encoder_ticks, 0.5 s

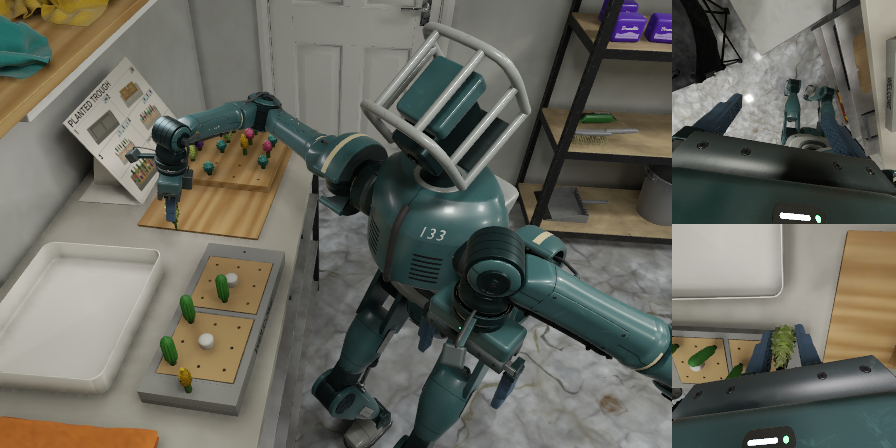R joints 81 96 -64 112 -91 99 -127, 346 -498 186, 14 -11 -98, -61 -79 1, 31. L joints 138 59 -95 111 -52 114 -120, 320 260 352, 0 0 -100, 0 -100 0, 110. Torso joints 363. Base. Camera 727 416 960, -54 -53 -66, -71 70 2
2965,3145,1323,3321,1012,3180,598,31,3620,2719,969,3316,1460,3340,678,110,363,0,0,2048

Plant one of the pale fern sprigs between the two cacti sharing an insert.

2980,2919,1350,3323,993,3231,630,0,3617,2723,967,3321,1457,3336,678,110,366,0,0,2048
